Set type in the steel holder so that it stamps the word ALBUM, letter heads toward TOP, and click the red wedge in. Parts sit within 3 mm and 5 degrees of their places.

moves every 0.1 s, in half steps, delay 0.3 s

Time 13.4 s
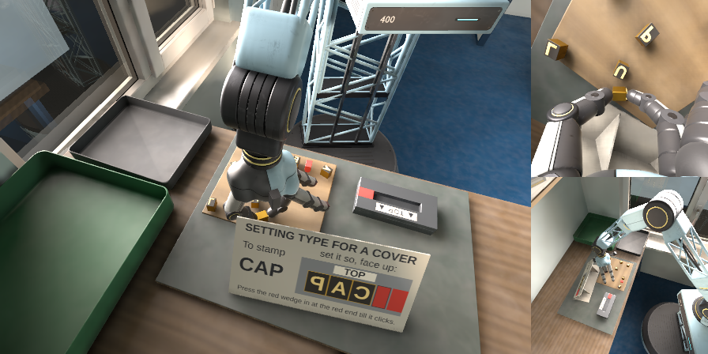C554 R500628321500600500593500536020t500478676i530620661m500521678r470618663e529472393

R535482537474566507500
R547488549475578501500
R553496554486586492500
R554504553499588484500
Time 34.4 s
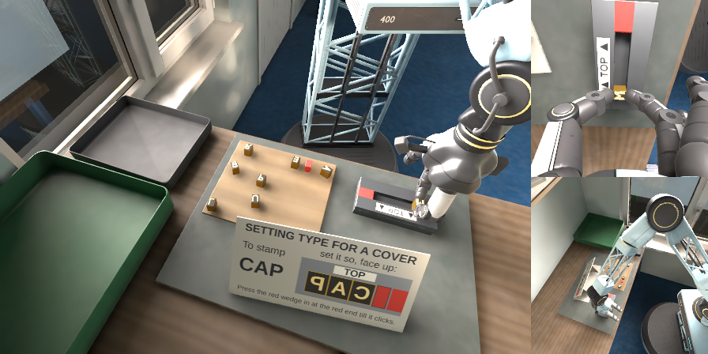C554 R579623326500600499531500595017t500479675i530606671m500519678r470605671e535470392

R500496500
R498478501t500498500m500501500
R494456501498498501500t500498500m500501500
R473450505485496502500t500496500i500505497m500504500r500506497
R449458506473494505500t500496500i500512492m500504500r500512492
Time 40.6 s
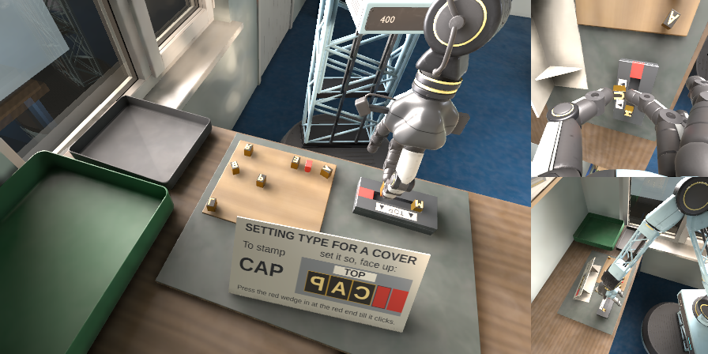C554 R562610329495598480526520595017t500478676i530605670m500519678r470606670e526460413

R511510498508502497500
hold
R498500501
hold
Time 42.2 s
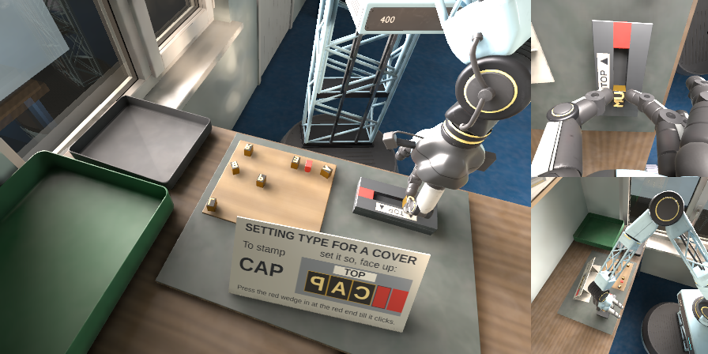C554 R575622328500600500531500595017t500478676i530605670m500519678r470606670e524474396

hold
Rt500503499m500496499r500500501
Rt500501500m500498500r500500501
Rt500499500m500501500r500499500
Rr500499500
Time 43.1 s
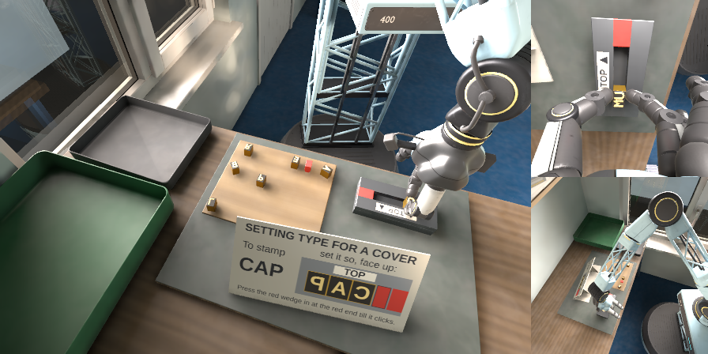C554 R575623328500600500531500595019t500478676i530605670m500520678r470605671e524474395

Rt500494500
Rt500495501m500502500
R500498500t500496501
R500480500
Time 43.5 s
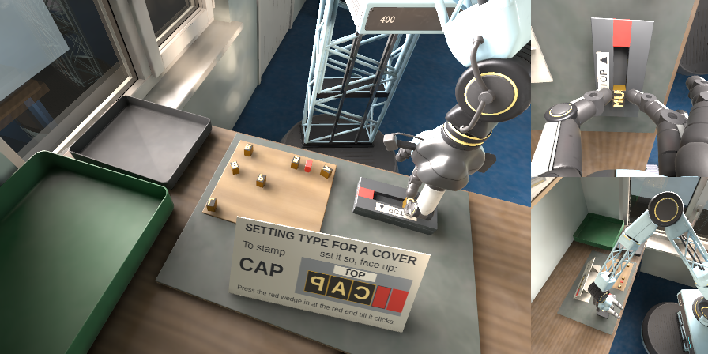C554 R575623328500600500531500595023t500475675i530605670m500522678r470605671e524475395

R498460501498502501500t500499500i500504498r500504498
R483452506491522501500t500502500i500511493m500501500r500511493e509454544
R461460513481546500500i500514490r500513491e522434562
R441470518474560500500i500512491r500513491e538424568
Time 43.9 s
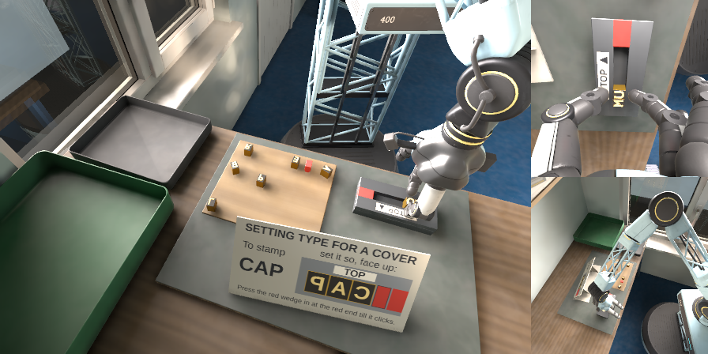C554 R575622328500600500531500595030t500471676i530605670m500524678r470605671e524474396

R432478523471564499500i500509493r500510493e553424566
R431486522473560498500r500507495
R428490521476554496500i500504497
R428492521479550497500
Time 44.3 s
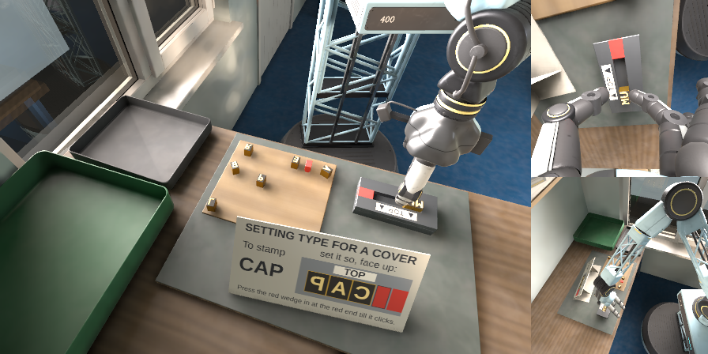C554 R568613330498599488556511582029t500472676i530618662m500525678r470617663e529461407

R423494524481552495500r500501499
R413494526484558493500
R398498528488564489500e518484514
R385500531490570487500e493496516
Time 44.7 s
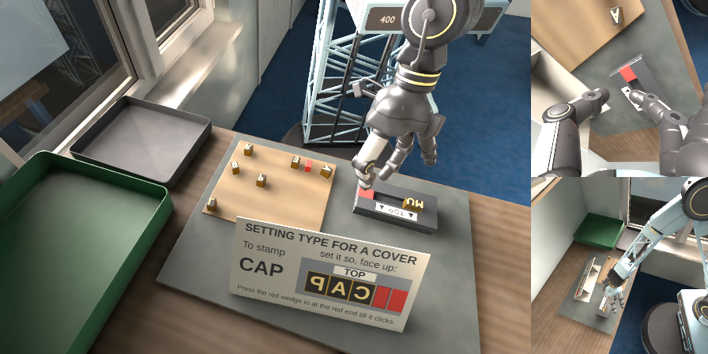C554 R553611334493596472584521550029t500473676i530624657m500525678r470624658e542449416

R381502532493574485500
R381504532495576484500
R390506528498570482500
R410508523502556485500e442520520
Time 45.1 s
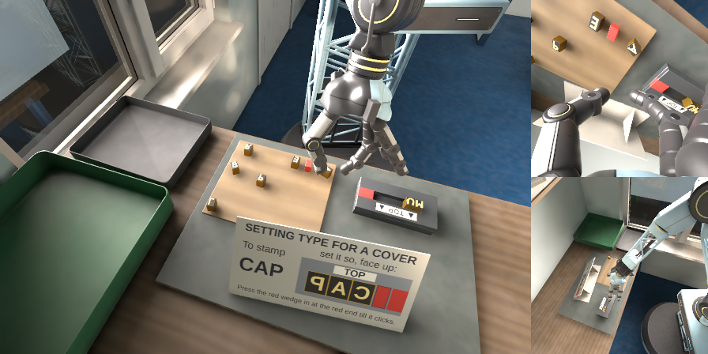C554 R532611340486594468599516505029t500473676i530624657m500525678r470625657e546445420

R426508518505548485500e445522518
R431510514509548485500e440528516
R421512516513554480500e424540519
R416516519516560476500
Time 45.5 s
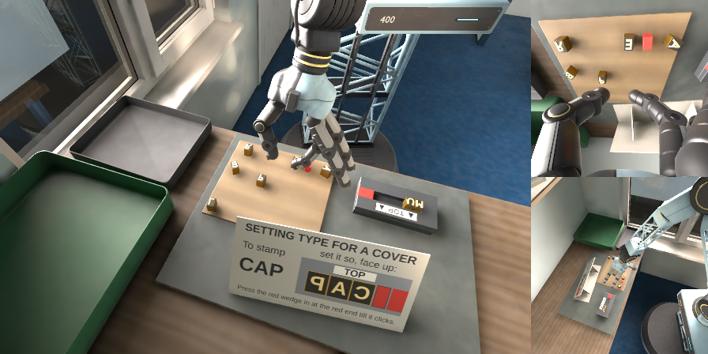C554 R509612346484595474590503456029t500473676i530624657m500525678r470625657e534449425

R423520517517562475500
R440522514518556479500
R460522508515546486500
R479516504507532493500
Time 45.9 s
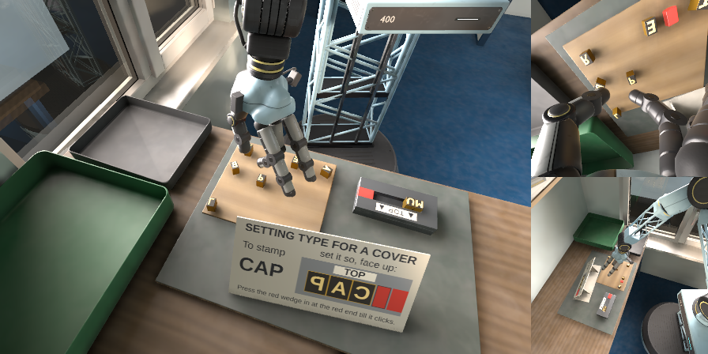C554 R493614350490599488566497425029t500473676i530624657m500525678r470625657e520456429

R491508501503516498500
hold
hold
hold
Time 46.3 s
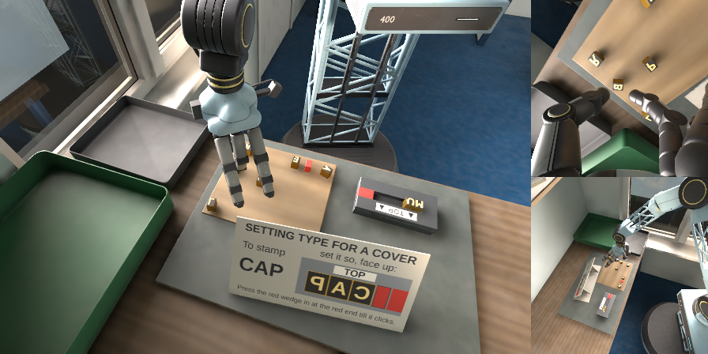C554 R484619352500600500536500407029t500473676i530624657m500525678r470625657e512464426

R500514500500498500500
R500528500500496500500
R500534500
R501528502
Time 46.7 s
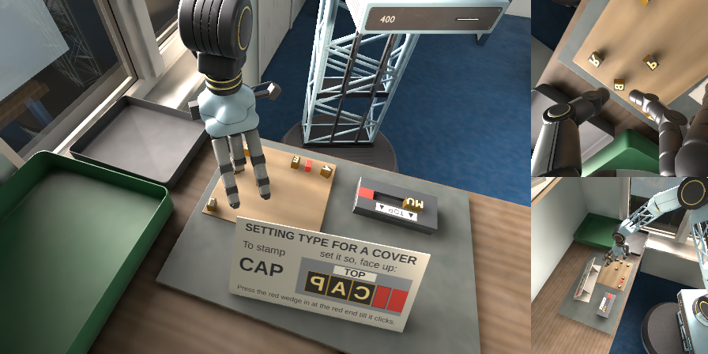C554 R484619352500600500534500406029t500473676i530624657m500525678r470625657e511465426

R501520502
R500512500
hold
hold
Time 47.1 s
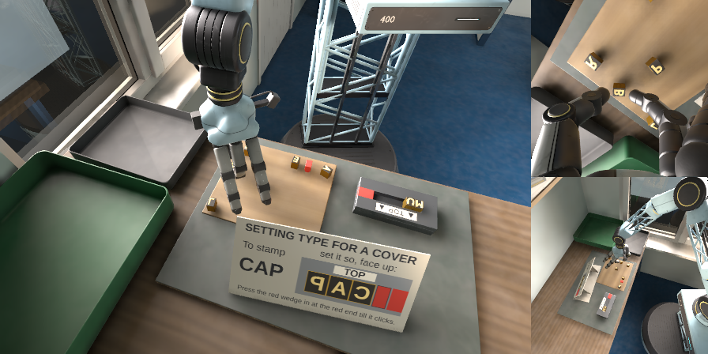C554 R484625353500600500536500407029t500473676i530624657m500525678r470625657e509468423

hold
Rt500504500m500497500
Rt500505500m500495500
Rt500505500
Rt500505500m500495500
Rt500502499m500498499
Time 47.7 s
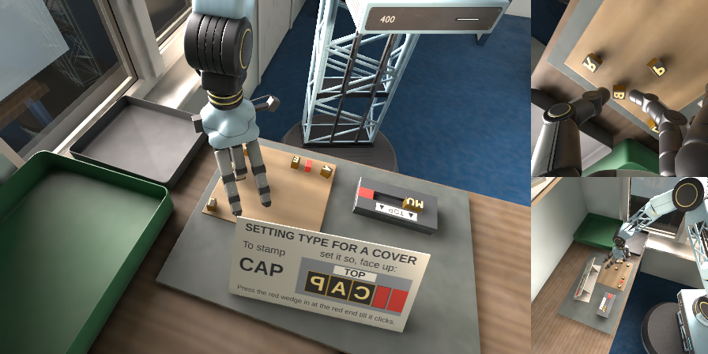C554 R484627352500600500536500407027t500474676i530624657m500524678r470625657e509469422

Rt500504499i500495505m500494498r500496504
R500488500i500493506r500493506
R500466500t500504499i500493506r500493506
R506442499497510502500i500493506r500493506e526464526
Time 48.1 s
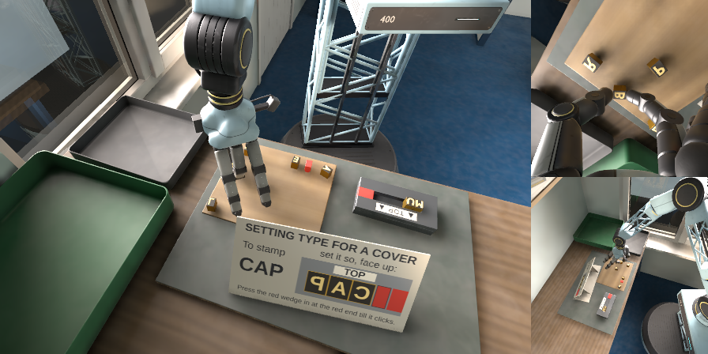C554 R484627352500600500536500407019t500478676i530624657m500520678r470625657e509469422

R518430496490530506500i500493505r500494505e551444525
R530440495486552508500e571438512
R541460494481570507500i500497502r500498501
R544476491480576505500i500496502
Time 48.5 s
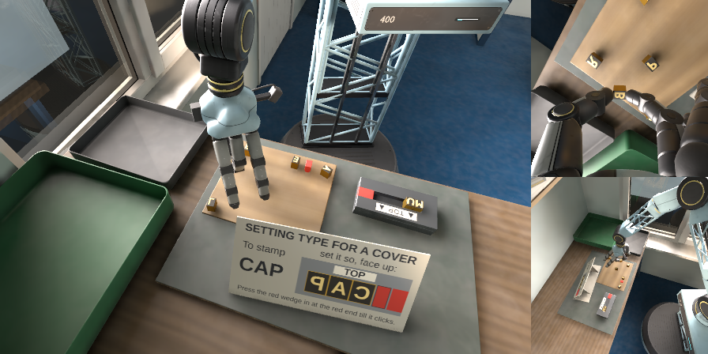C554 R484618352499600498531499405018t500479676i530616664m500519678r470617664e512465425

R546484490479570504500
R548488489479558501500i500496502r500503498
R546490490478554499500i500496502
R546490490479554497500
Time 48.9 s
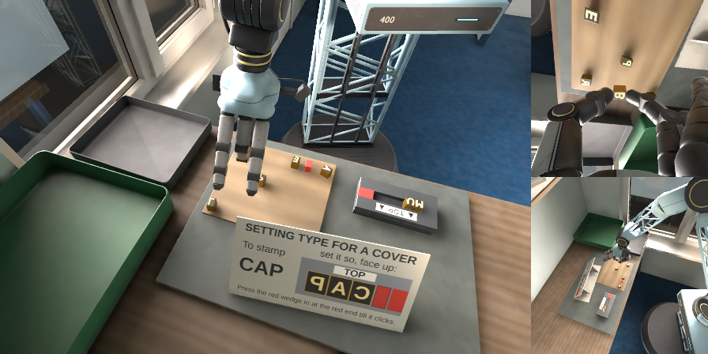C554 R492611350490599487482486403017t500479676i530610668m500519678r470610669e528453425

R554492488478556495500
R555494487479558492500
R566494485477566486500
R578496482476578477500
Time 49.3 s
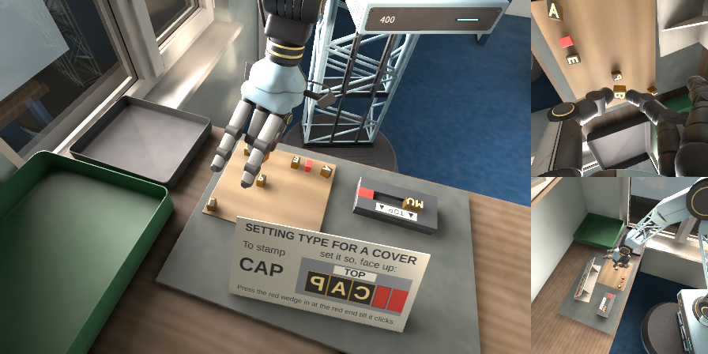C554 R502609348484596477444472422017t500479676i530606670m500519678r470613667e543447421

R588496478477586470500
R591500476479590466500
R592502474482590464500
R592504474487588463500
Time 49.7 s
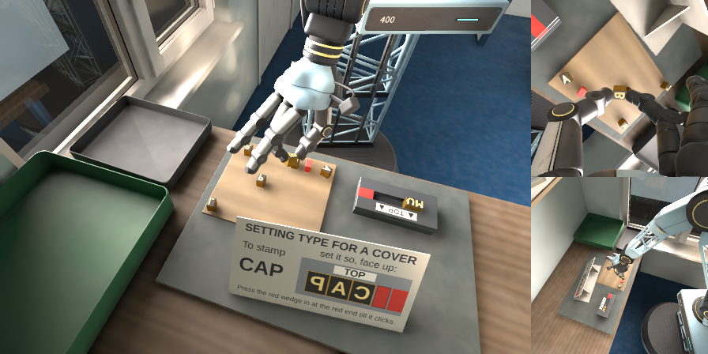C554 R517608344483594470410472466017t500479676i530605671m500519678r470614666e557443417

R582502477491580466500
R568504481496568472500e547502480
R559504485500558474500e546504479
R553504483502554477500e549506477
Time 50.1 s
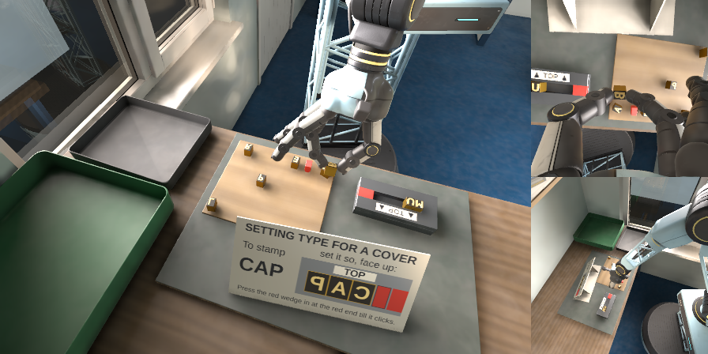C554 R536608339487594469405497532017t500479676i530605671m500519678r470614666e569442413

R547504485505550481500e552508474
R540506489506544482500e552510474
R538506488507542484500e551512476
R538506488508542486500
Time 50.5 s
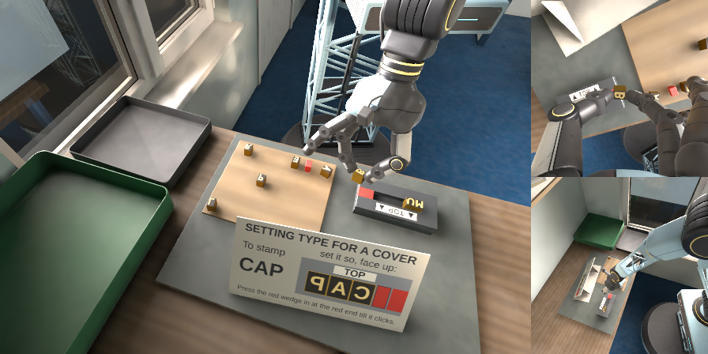C554 R549609336491596474429512569017t500479676i530605671m500519678r470614666e579443408

R539506487509544488500
R539508487511546488500
R538508488513548490500
R539512487514556489500
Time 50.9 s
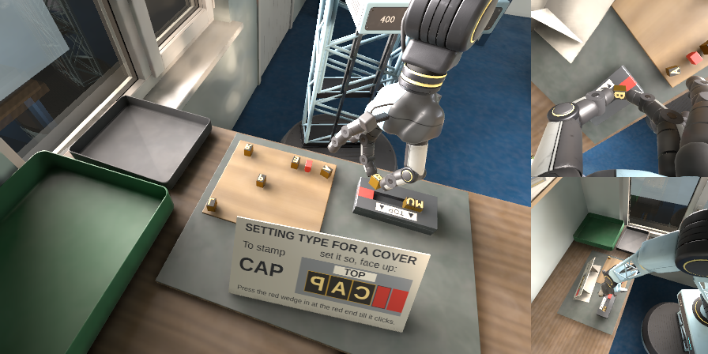C554 R557610333495598481456515589017t500479676i530605671m500519678r470614666e590445403

R543516485517566489500
R538518486516566492500
R527518490512554497500
R512512497506538499500
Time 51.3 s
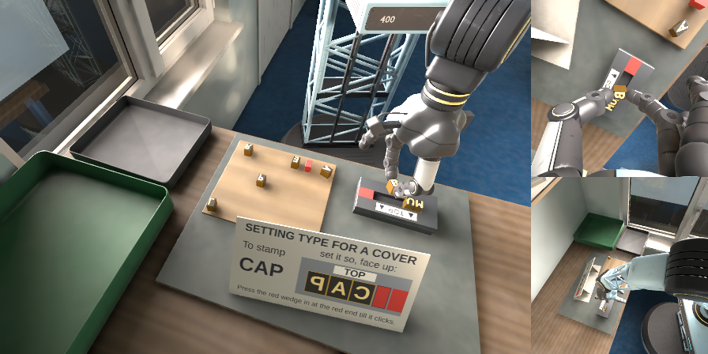C554 R565613331499600492495508600017t500479676i530605671m500519678r470614666e604451396

R502506499502518499500
hold
hold
hold
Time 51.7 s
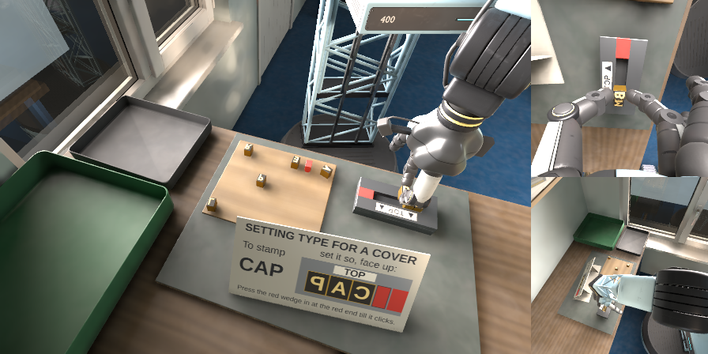C554 R570616330500600500531500595017t500479676i530605671m500519678r470614666e616458390

R501510502500500500500
R502520503
R504522502
R503518501
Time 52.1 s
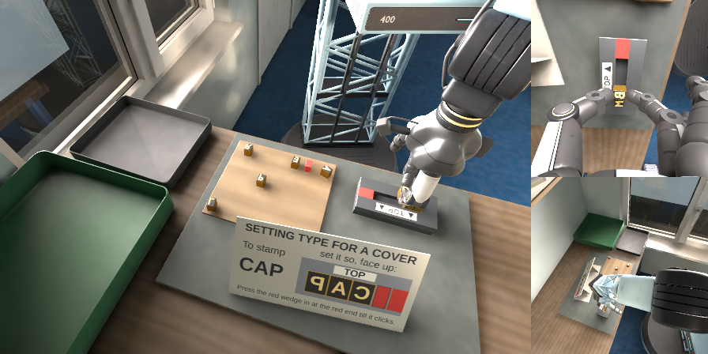C554 R570616330500600500531500595017t500479676i530605671m500519678r470614666e616458389

R502516499500502500500
R503514498
R505510497
R506506499
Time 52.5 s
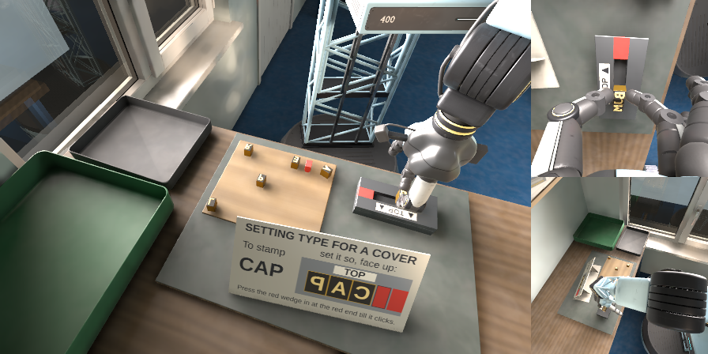C554 R571621330500600500531500595017t500479676i530605671m500519678r470614666e615460387

R504504500
R503504501
R500502500
hold
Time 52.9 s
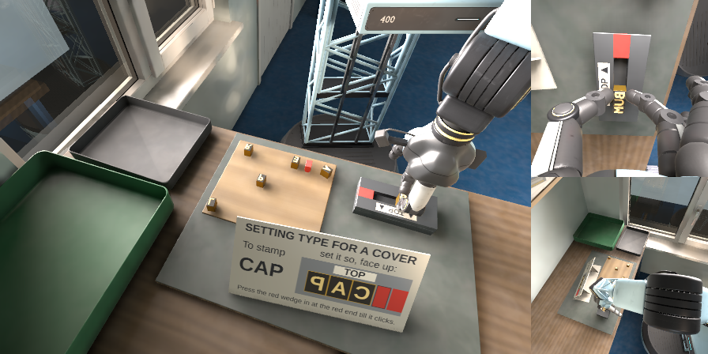C554 R572623329500600500532500595017t500479676i530605671m500519678r470614666e616462385

hold
hold
Rt500502499m500498499
Rt500499500m500499500
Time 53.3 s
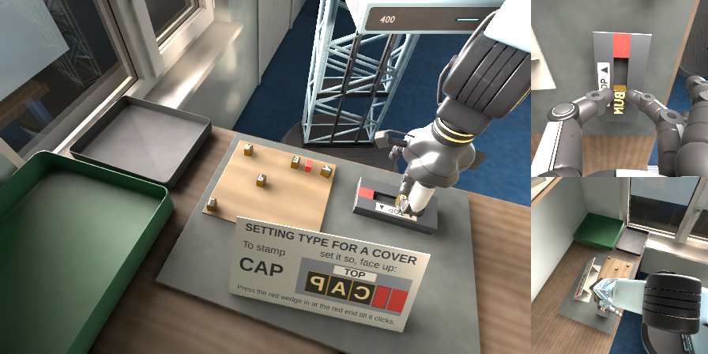C554 R572623329500600500532500595017t500479676i530605671m500519678r470614666e616462385

Rm500501500
Rt500499500
Rt500499500m500501500
Rt500498500m500502500
Rt500496500m500504500
Ri500502499m500503500r500501499
